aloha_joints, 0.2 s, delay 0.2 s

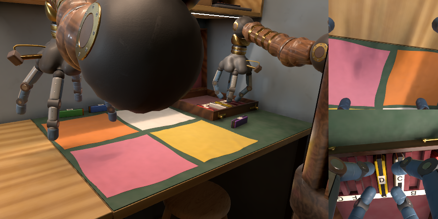R joints -21 7 31 99 0 -100 -60, 605 -287 73, 10 4 -99, 63 77 9, 46, tips 0 -33 179, 32 0 179, 0 33 179, -33 0 179. L joints -46 -24 53 125 18 -102 -113, 438 386 128, 14 2 -99, 40 91 7, 195, tips 0 110 179, 110 0 179, 0 -110 179, -110 0 179. Torso joints 550. Base. Camera -223 471 324, 85 -46 -28, -47 -88 3
[-0.796, -0.412, 0.931, 2.188, 0.321, -1.774, -1.969, 1.00, 0.000, 0.110, 0.179, 0.110, 0.000, 0.179, 0.000, -0.110, 0.179, -0.110, 0.000, 0.179, -0.373, 0.122, 0.541, 1.731, -0.004, -1.744, -1.055, 0.24, 0.000, -0.033, 0.179, 0.032, 0.000, 0.179, 0.000, 0.033, 0.179, -0.033, 0.000, 0.179, 0.550, 0.000, 0.000, 0.000]

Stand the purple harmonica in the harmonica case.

[-0.797, -0.411, 0.932, 2.186, 0.321, -1.774, -1.970, 1.00, 0.000, 0.110, 0.179, 0.110, 0.000, 0.179, 0.000, -0.110, 0.179, -0.110, 0.000, 0.179, -0.433, -0.004, 0.507, 1.865, -0.003, -1.732, -0.738, 0.27, 0.000, -0.036, 0.179, 0.037, 0.000, 0.179, 0.000, 0.036, 0.179, -0.037, 0.000, 0.179, 0.550, 0.000, 0.000, 0.000]
